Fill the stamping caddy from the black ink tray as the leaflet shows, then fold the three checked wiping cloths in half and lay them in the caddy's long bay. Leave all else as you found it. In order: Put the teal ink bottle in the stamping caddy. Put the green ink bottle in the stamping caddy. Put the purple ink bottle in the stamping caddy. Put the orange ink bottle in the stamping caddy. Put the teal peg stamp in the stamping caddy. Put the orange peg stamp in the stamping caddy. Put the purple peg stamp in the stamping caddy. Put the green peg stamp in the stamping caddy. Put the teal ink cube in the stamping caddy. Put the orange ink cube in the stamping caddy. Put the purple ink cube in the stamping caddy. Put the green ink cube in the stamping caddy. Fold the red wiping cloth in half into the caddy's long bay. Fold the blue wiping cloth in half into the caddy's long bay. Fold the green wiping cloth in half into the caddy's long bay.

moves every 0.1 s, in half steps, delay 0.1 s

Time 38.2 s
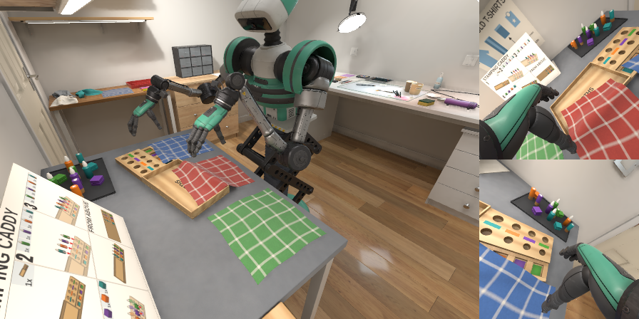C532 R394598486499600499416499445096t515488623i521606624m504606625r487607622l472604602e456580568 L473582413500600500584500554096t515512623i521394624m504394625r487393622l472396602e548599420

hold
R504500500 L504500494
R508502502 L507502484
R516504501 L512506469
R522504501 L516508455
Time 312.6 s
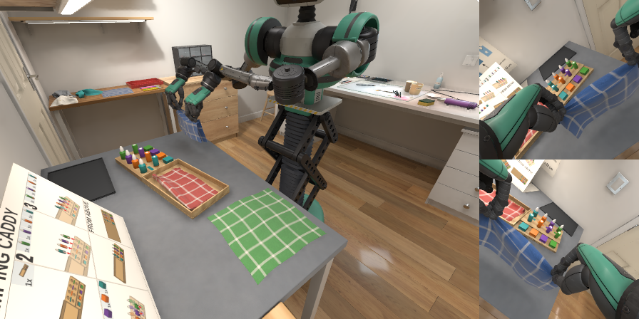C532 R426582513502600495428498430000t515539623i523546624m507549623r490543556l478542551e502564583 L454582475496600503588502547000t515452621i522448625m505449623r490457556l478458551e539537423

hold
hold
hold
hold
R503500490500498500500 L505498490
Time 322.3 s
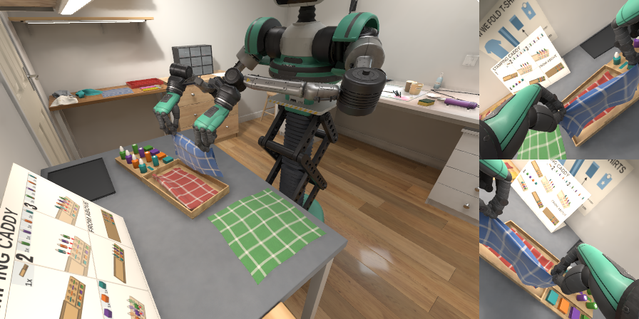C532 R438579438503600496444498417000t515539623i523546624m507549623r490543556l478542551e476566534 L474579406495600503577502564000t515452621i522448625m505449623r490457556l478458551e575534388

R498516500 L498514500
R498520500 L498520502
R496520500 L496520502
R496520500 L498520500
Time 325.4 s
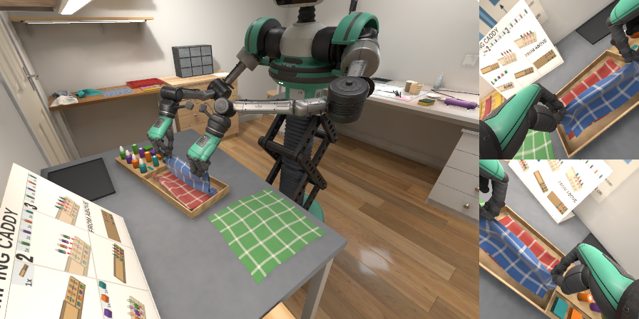C532 R431599431508600503444507417000t515539623i523546624m507549623r490543556l478542551e477566525 L468600400502600509577493564000t515452621i522448625m505449623r490457556l478458551e570540392

R489510487502500500500 L489510487502500498500
R489510487502500500500 L489512487502500498500
R489510487504500498500 L489512487502500498500
R491510486 L489510485502500498500
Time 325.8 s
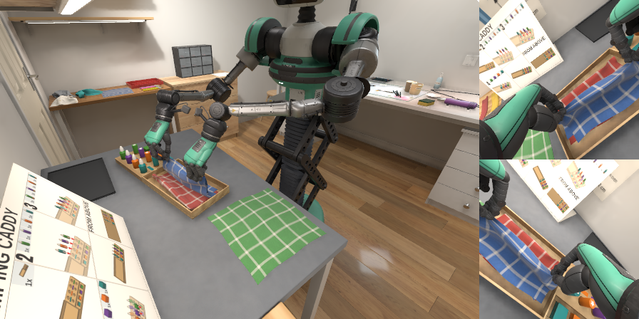C532 R429602429509599505444510418000t515539623i523546624m507549623r490543556l478542551e476565521 L466602398504599510577490564000t515452621i522448625m505449623r490457556l478458551e567541394

R491512488502500498500 L489510487502500498500
R489510489502500498500 L489510487502500498500
R489510487504500498500 L489510485502500498500
R489510487 L489510485502500498500
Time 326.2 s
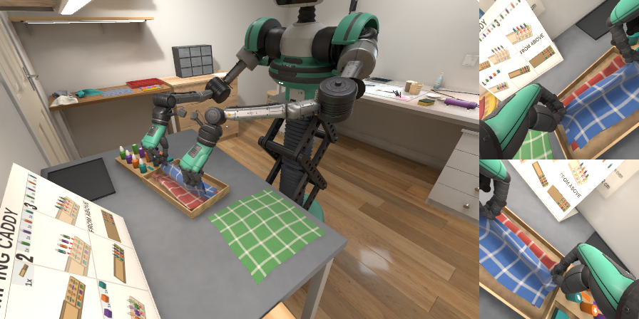C532 R427605426512599507445513418000t515539623i523546624m507549623r490543556l478542551e476562515 L463605394506599512576487563000t515452621i522448625m505449623r490457556l478458551e563541396

R491512486502500500500 L489510485502500498500
R491510488502500500500 L489510487502500498500
R491510490504500498500 L489510489502500498500
R491510490504500498500 L491510488502500498500
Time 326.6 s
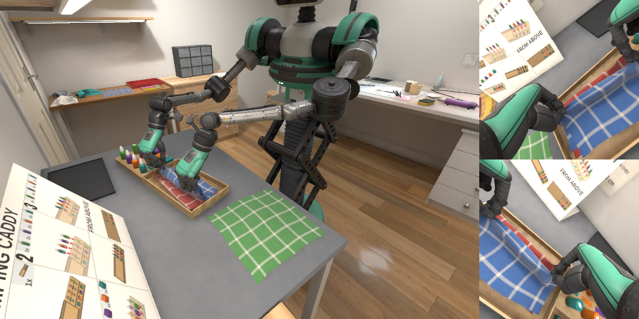C532 R425607423513599510445515418000t515539623i523546624m507549623r490543556l478542551e476560510 L461607391508599514576485563000t515452621i522448625m505449623r490457556l478458551e560542399

R491510488 L491510488502498498500
R491508490502500500500 L491510490502498498500
R491508490504500498500 L491508490502500498500
R494508492 L494508492502500498500
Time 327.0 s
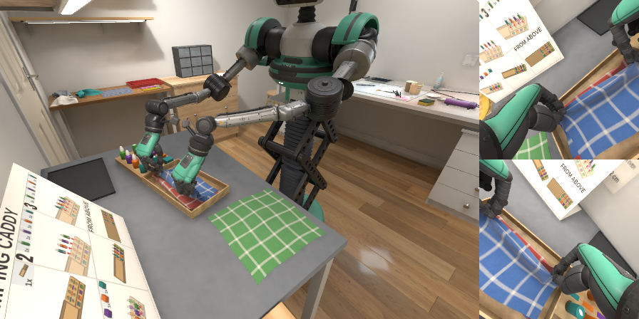C532 R423609421514598512445518418000t515539623i523546624m508549623r490543556l478542551e476556505 L459609389510598516576482563000t515452621i522448625m505449623r490457556l478458551e557542402

L496504494
hold
hold
hold
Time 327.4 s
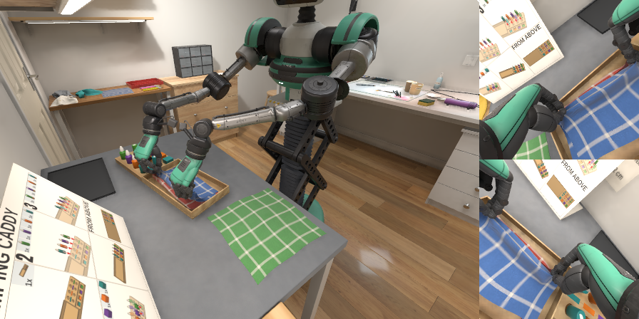C532 R422610420515598513445519419000t515539623i523546624m508549623r490543556l478542551e476555504 L458610388511598516575481563000t515452621i522448625m505449623r490457556l478458551e555542403

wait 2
R496500498 L500500500
R494502494 L498500498
R494502492 L498502498
R496502494 L498502498
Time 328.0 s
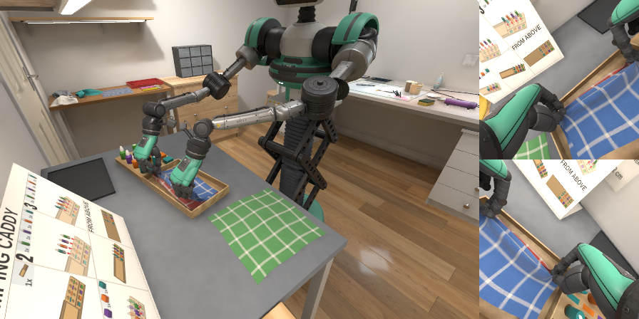C532 R421610420515598512445519419000t515539623i523546624m508549623r490543556l478542551e476555503 L458610388511598516575481563000t515452621i522448625m505449623r490457556l478458551e555542403

R496500494 L498502498
R496500494 L498500498
L500498498
hold
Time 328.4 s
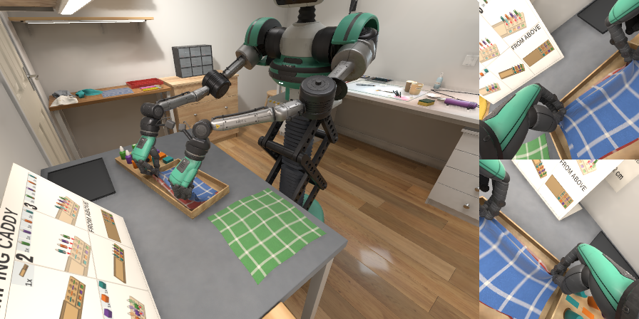C532 R420610418515598512445519419000t515539623i523546624m508549623r490543556l478542551e476552500 L457611388511598516575481563000t515452621i522448625m505449623r490457556l478458551e554542404

hold
L500500500
hold
Rt504529486
Rt503520491i497493496m498495496r500499502l500499501 Lt502492496i499506497m501504497r500501502l501501501
Rt501503498i501509501m499507500r500498506l501499503 Lt501508501i501494500m502493500r500501503l501502505
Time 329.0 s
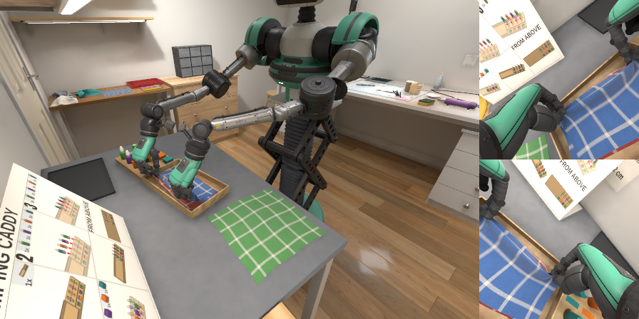C532 R420611418515598513445519419000t515539623i523546624m507549623r490543556l478542551e476552500 L457611388511598516575481563000t515452621i522448625m505449623r490457556l478458551e554542404

Rt500490501i501517501m500516502l501497506 Lt500519504i501487501m502485502r500502508l501502507
Rt500486502i501517501m500517503l501498507 Lt501522504i501489501m501484503r500501505l500501504
Rt500485502i500515500r500500502 Lt500516503i501490501
Rt500493501i500506500m499505501r500500502l500500503 Lt500506500r500500502l500500502
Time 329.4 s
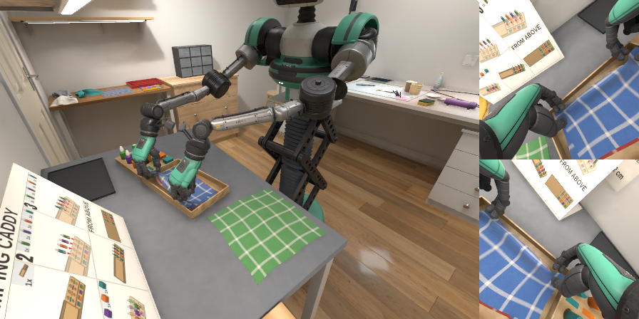C532 R420611418515598513445519419019t515530624i524563626m507565625r490541562l479539557e476552500 L457611388511598516575481563020t515470624i523437626m507435625r490459563l478460557e554542404

Rt500499500m499500500r500500502 Lt500501500i500497500l500500502
Rr500500502 Lr500500502
Rt500501500r500500502 Ll501501501
Lr500501501
hold
Rr500500501 Lr500501501
hold
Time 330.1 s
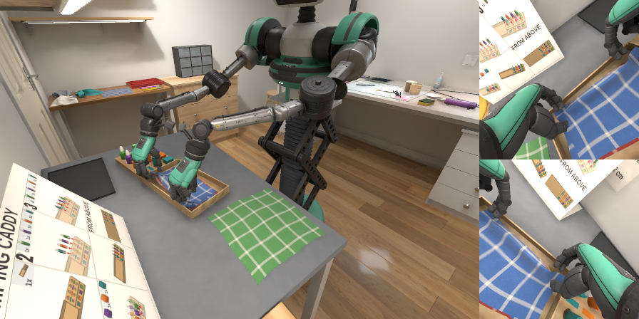C532 R420611418515598513445519419025t515527624i524567626m506567626r490541566l478539559e476552500 L457611388511598516575481563026t515473624i524433626m507433626r490460566l479461560e554542404

hold
R502490500 L500490500498500500500
R502482500498500502500 L500480500498500502500
R502476502496500504500 L502474500496500504500
R502474502494500502500 L504474500496500504500
R504472500494500502500 L506474500496500504500
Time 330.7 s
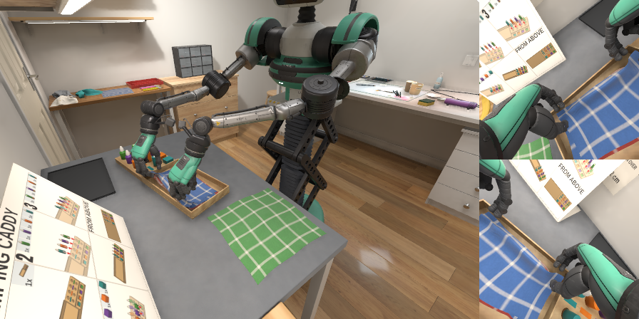C532 R421608418513598511445517418025t515527624i524567626m506567626r490541566l478539559e475554502 L457608387509598515576483563026t515473624i524433626m507433626r490460566l479461560e556541402

R506472502494500502500 L508472500496500504500e517486481
R514470505494500504500 L512468499496500504500
R518464505492500506500 L516464501494502506500
R523466509492500504500 L524464501494500508500
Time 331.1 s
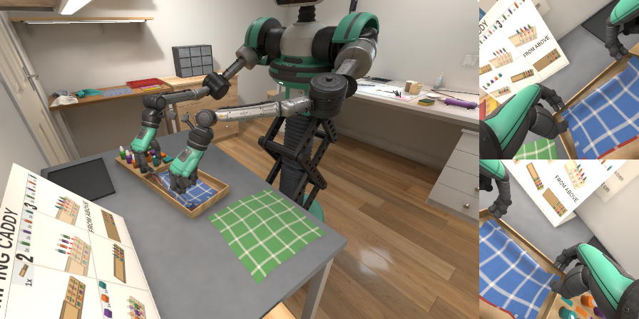C532 R422602418511599507444512418025t515527624i524567626m506567626r490541566l478539559e475556507 L459602387506599512576488564026t515473624i524433626m507433626r490460566l479461560e560539398

R526462507490500505500 L528464502492500508500
R526464507490500505500 L528464502492500508500
R524466507492500504500 L524466503494500506500
R518472507494500504500 L520472501496500506500
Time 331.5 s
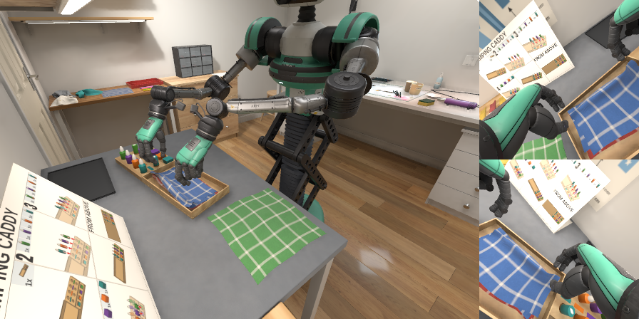C532 R428594420506600500444503417025t515527624i524567626m506567626r490541566l478539559e476562515 L465594387499600506577497564026t515473624i524433626m507433626r490460566l479461560e570537391

R516480505496500502500 L514480501
L508490502498500502500
hold
R500500500500500500500
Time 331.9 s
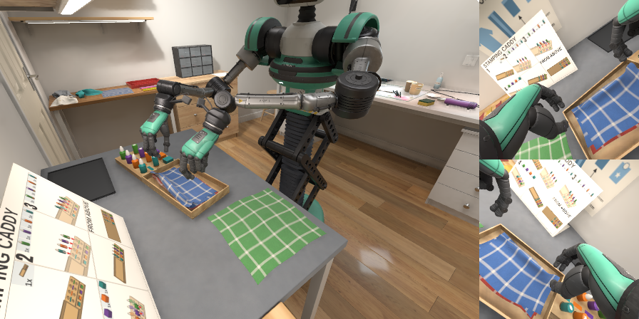C532 R430590421504600497444500417025t515527624i524567626m506567626r490541566l478539559e476563517 L467590387496600504577501564026t515473624i524433626m507433626r490460566l479461560e573536389

hold
hold
R510500495t500497500i500502500m501503500 L510500493500502500500t500502500i500498500m500498500
R521500489t500495500i500505500m501505500 L519500485t500505500i500495500m500495500
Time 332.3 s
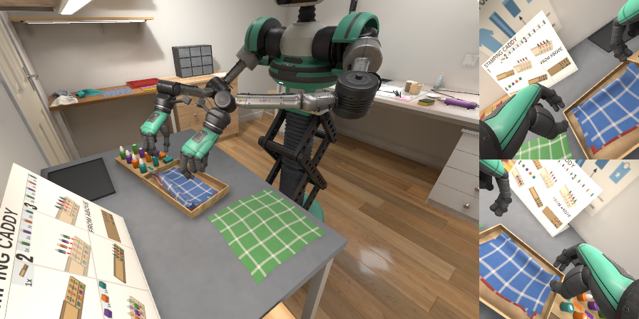C532 R431590420504600497444500417026t515526624i524567626m506567626r490541566l478539559e476563517 L467590387496600504577501564026t515474624i524433626m507432626r490460566l479461560e573536389

R537500480500502500500 L531500476500502500500
R549502473498504502500 L540500468500504500500e541492482
R562502466498506502500e515512487 L552502459500506500500e555490479
R572502462500506500500 L561504450500506500500e565490480
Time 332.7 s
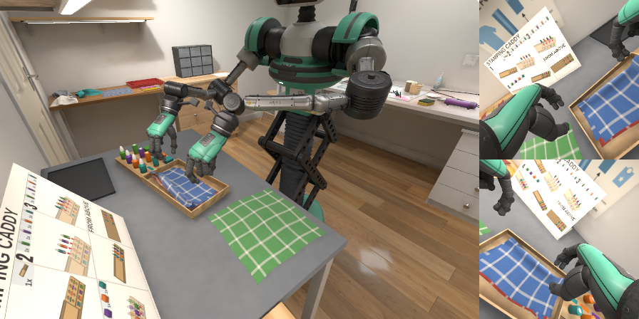C532 R438591416504600496442499418035t515522624i524572626m507572626r490541566l478539559e478565515 L474590382496600504578501562035t515478624i524428626m507428626r490460566l479461560e579536387

R578502458500506500500 L567504446500506500500e571490482
R582504455500506500500e521506473 L571504444500506500500
R584504457500506500500e503492478 L571504444500506500500
R582502455498506502500e499484476 L571502444500506502500
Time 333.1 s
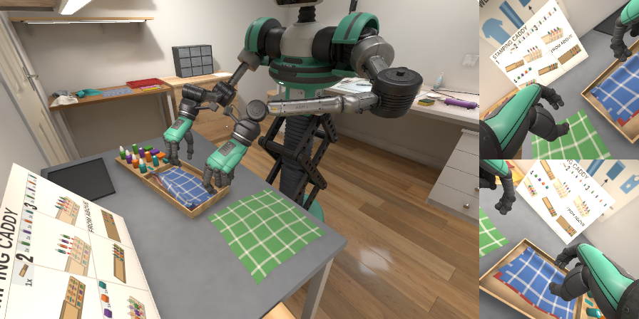C532 R457592406503600496438499421035t515522624i524572626m507572626r490541566l478539559e482566509 L489592369496600503581501558035t515478624i524428626m507428626r490460566l479461560e596533382

R580504457498508502500e512492467 L571504444500506502500
R582508459500508500500 L571508446500506500500
R580514463500508500500 L569512450500508500500
R576520468500506500500 L568518454500508500500
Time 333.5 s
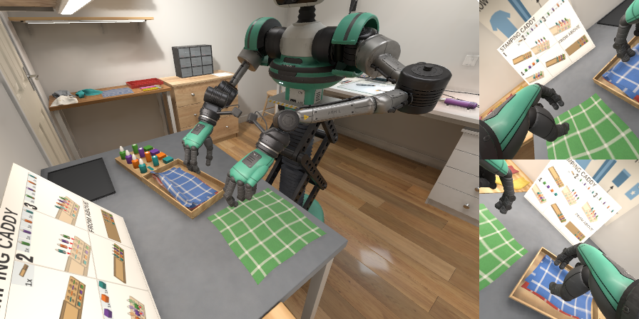C532 R471593398502600496434498425035t515522624i524572626m507572626r490541566l478539559e485565504 L502593359496600503584502555035t515478624i524428626m507428626r490460566l479461560e607531382

R573528474500508500500 L564528460500508500500
R569532476500508500500 L562534466500510500500
R569536476498510500500e533504476 L560536469500510500500
R569536476498508500500e521492475 L560538469500510500500
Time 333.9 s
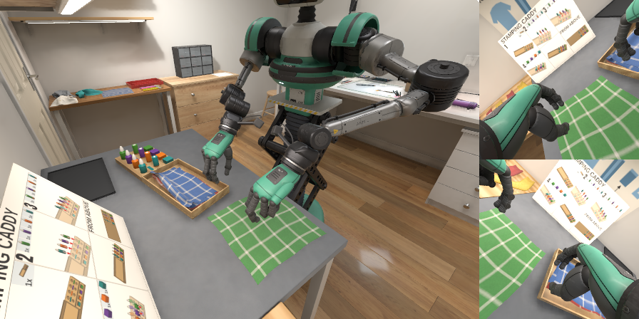C532 R488600392502600495429498429035t515522624i524572626m507572626r490541566l478539559e495567496 L517600350496600504587502548035t515478624i524428626m507428626r490460566l479461560e619530384

R561534479500508500500e507482474 L551538473500508500500
R549532483500506500500e501478474 L543536478500506500500
R535530488500506500500e499482480 L531534486500506498500
R526528491e499484484 L524530491
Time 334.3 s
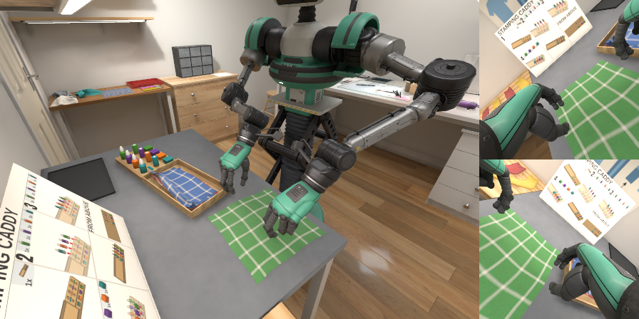C532 R499607388502600495426498433035t515522624i524572626m507572626r490541566l478539559e496563491 L526607345496600504590502544035t515478624i524428626m507428626r490460566l479461560e623531385

R518528493500502498500e499486486 L514528495500502500500
R512528493500502498500e499486488 L510528495500502500500
R508526496500502500500e499488488 L506528498
R506522498e500492492 L504522500
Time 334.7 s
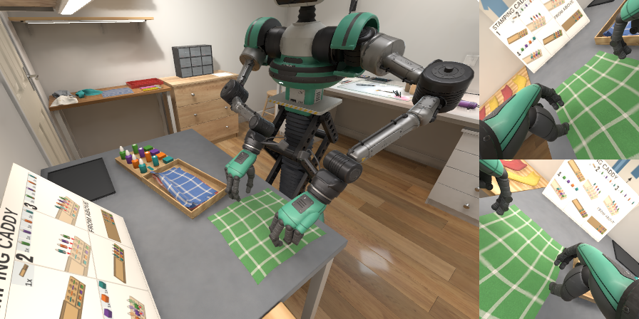C532 R501614386502600495425498434035t515522624i524572626m507572626r490541566l478539559e496560488 L528614344496600504591502542035t515478624i524428626m507428626r490460566l479461560e622532385

R504512498e500496496 L502512500
hold
hold
hold
hold
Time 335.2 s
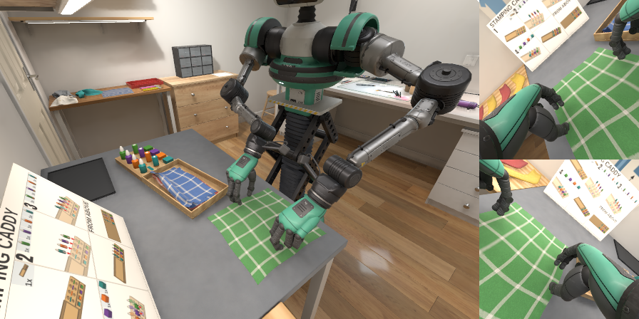C532 R502615386502600495425498434035t515522624i524572626m507572626r490541566l478539559e496560487 L528615344496600504591502542035t515478624i524428626m507428626r490460566l479461560e622533385

R500504500 L502504502
R498510502e496494498 L504510502
R498514502e494492496 L508514502
R494512500e494492496 L506514500
R498512500e496494496 L504514500
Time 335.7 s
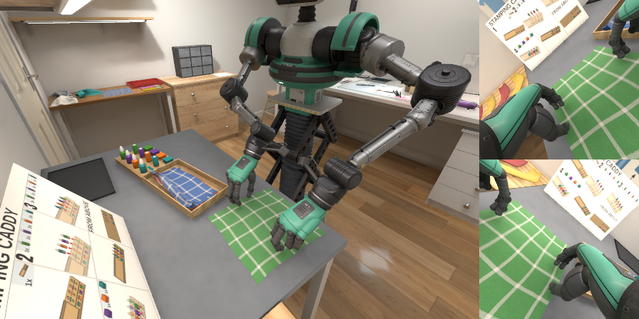C532 R501617386502600495425498434035t515522624i524572626m507572626r490541566l478539559e495559487 L530617344496600504591502542035t515478624i524428626m507428626r490460566l479461560e622534385

R498508500e494492496 L502510500
R500508500e494492496 L502508502
R500506500e496492496 L502508502
R500506500e496490496 L500508502
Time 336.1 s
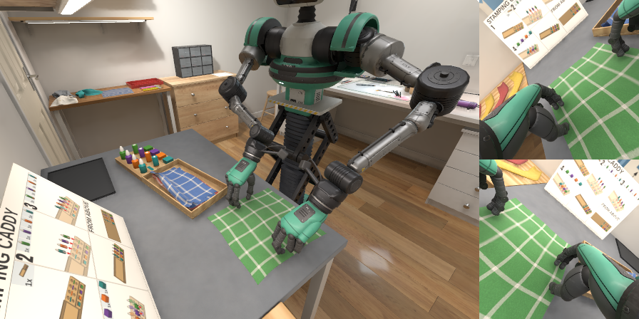C532 R501620386502600495425498434035t515522624i524572626m507572626r490541566l478539559e494557486 L530620344496600504591502542035t515478624i524428626m507428626r490460566l479461560e622535385

R500506502e496490496 L500506500
hold
hold
Rm499500500
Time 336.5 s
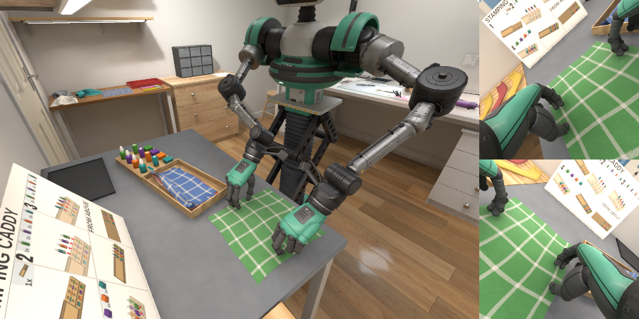C532 R501620386502600495425498434035t515522624i524572626m507572626r490541566l478539559e493556486 L530621344496600504591502542035t515478624i524428626m507428626r490460566l479461560e621535385

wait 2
L500502500
Rt501499501 L500504500
hold
R500504500t501498501 Lt499501500
Rt501498500
hold
Rt500503500i500496500m500497500 Lt500497500i500504500m500504500
Rt500505500i500494500m500495500 Lt500495500i500506500m500506500
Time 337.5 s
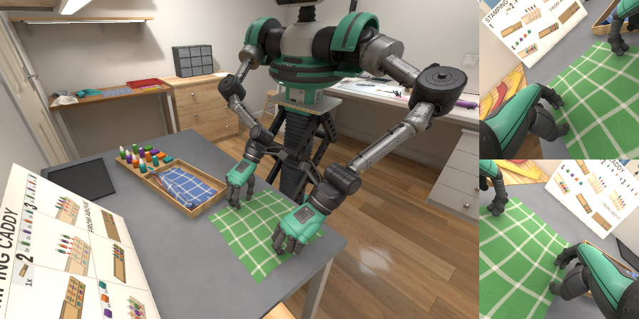C532 R501620386502600495425498434034t515522624i524571626m506572625r490541566l478539559e493556485 L530621344496600504591502542035t515478624i524429626m507428626r490460566l479461560e621535385

hold
Rt500506500i500494500m500495500 Lt500495500i500506500m500506500
Rt500506500i500494500m500495500 L500504498t500495500i500506500m500506500
Rt501507500i500494500m500495500 Lt500494500i500506500m500506500
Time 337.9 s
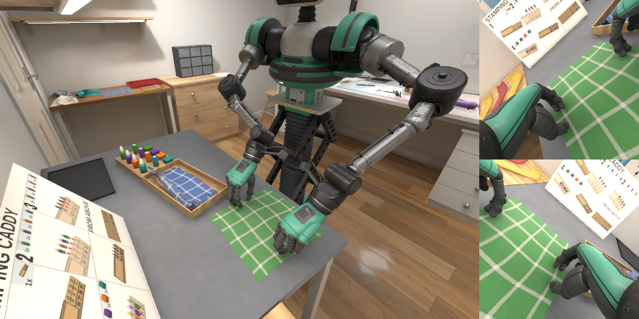C532 R502620386502600495425498434026t514524625i524565626m506567626r490541566l478539559e493556485 L530621344497600504591502542026t515476625i524435626m507434626r490460566l479461560e621535385

Rt501508499i500494500m500494500 Lt500494500i500506500m500506500
Rt501503499i500494500m500494500 Lt500493499i500506499m500506499
Ri500494500m500494500 Lt500492499i500506499m500507499
Ri499493500m500494500 Lt500492499i500506499m500507499
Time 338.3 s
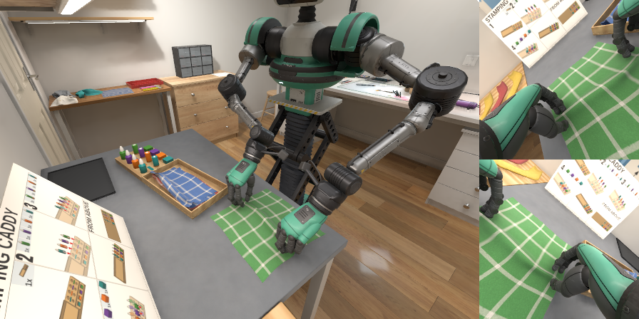C532 R501620386502600495425498434015t515528625i524556626m506560626r490541566l478539559e493556485 L530621344497600504591501542013t515471625i524444625m507442625r490460566l479461560e621535385

Ri499493500m500494500
Ri500493499m500499499 Lt500500499i500504501m500505500
Rt500506499i499496498m500497498 Li500503500m500505500
Rt501517496i498492497m500492496r500500498l501500498 Lt500501500i500505499m499505500
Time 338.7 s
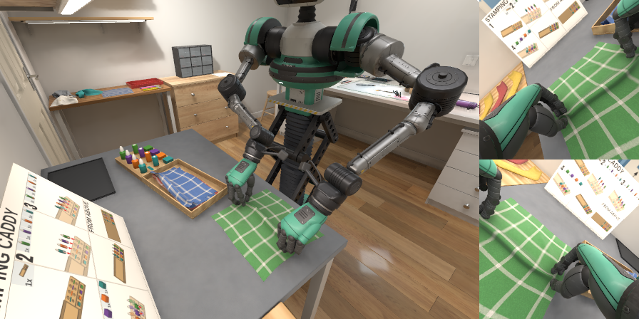C532 R501620386502600495425498434009t515529624i524548625m506557625r490541566l478539559e493556485 L530621344496600504591502542006t515469624i524448626m507449625r490460566l479461560e621535385

Rt502527491i497490495m499487494r500500497 Lt500499500i500503499m499501500
Rt503527489i497491495m499487494l501500497 Lt501488497i498505498m499504497r500500499l500500499
Rt503524490i497491495m499490496r500500497 Lt502478493i497509497m499508495r500500497l500500497
Rr500500497l501500497 Lt503472489i496512495m499512493l501500497
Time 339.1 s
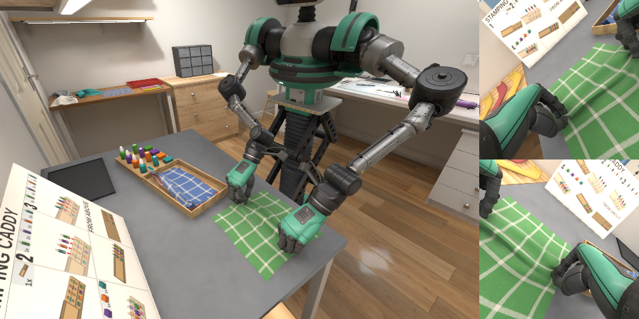C532 R501620386502600495425498434000t515538623i523542622m506550622r490540563l479539557e493556486 L530621344496600504591502542000t515466624i523452625m506452624r490460565l479461558e621535385

Rm499490496 Li496513494r500500497
Rt504524490i497491496m500490496r500500497l500500498 Lt503473489m499511494r500500497l501499497
Rm500490495l500500498 Lt503472489i495513494m499512494
Rt504525489r500501497l500500498 Lr500500497
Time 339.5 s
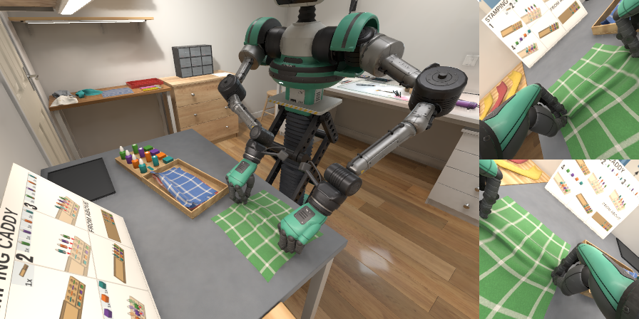C532 R501620386502600495425498434000t516537623i522544623m508549623r490540559l479539554e493556485 L530621344496600504591502542000t516465624i524452625m507453624r490460561l479460555e621535385

Rt503526489i497490495l500501498 Lt503472488i495515493r500499497l500500498
Rr500501498 Lt502470488i493513494m498514493l500500498
Rr500501498 Lr500499498l500500498
Rm497489494l500501499 Li495515493r500499498l500499498
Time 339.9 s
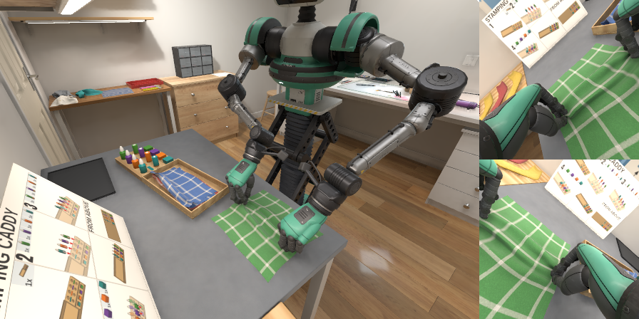C532 R501620386502600495425498434000t516537623i523544623m508549624r490541557l479540552e493556485 L530621344496600504591502542000t515466624i522452625m506454625r490459558l479460553e621535385

Rt503526489r500501499 Lm499513492
Rr499501499l500501499 Lr500499499
Lr499499499l500499499
Rm497488494l500501500
Rr500501500 Lr499499499
hold
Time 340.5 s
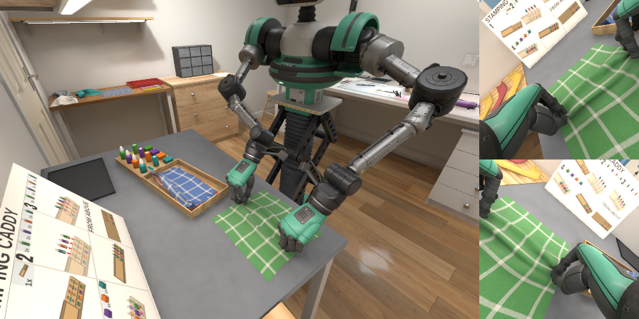C532 R501620386502600495425498434000t516538623i523544623m507550624r490542556l478542551e493556485 L530621344496600504591502542000t515466624i522452625m506454625r490458556l478459551e621535385

hold
Ri495490495
hold
R498500500 L500502500
R498494500 L500496500
R498490500 L500490500
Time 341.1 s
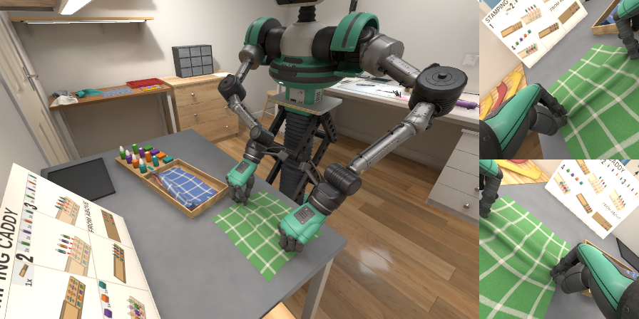C532 R501620386502600495425498434000t515541623i525544624m504548624r490543556l478542551e493556486 L530621344496600504591502542000t515466624i522452625m506454625r489457556l478458551e621535385

R500486500 L500486500
R500486500 L500484500
R500486500 L500484500
R500486500 L500484500
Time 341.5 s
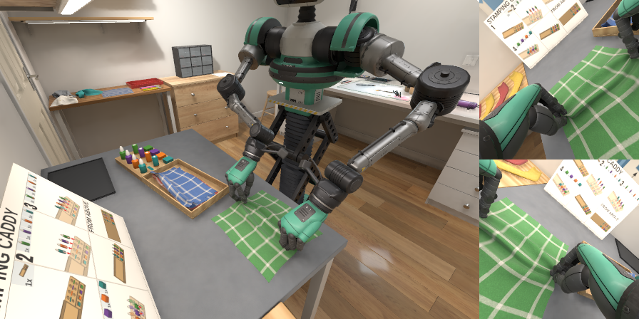C532 R501618386502600495425498434000t515541623i525544624m504548624r490543556l478542551e493555486 L530618344496600504591502542000t515466625i522452625m506454625r489457556l478458551e622534385

R500486500 L500486500
R500488500 L500486500
R500488500e492488496 L500486500
R500486500e488484495 L500484500
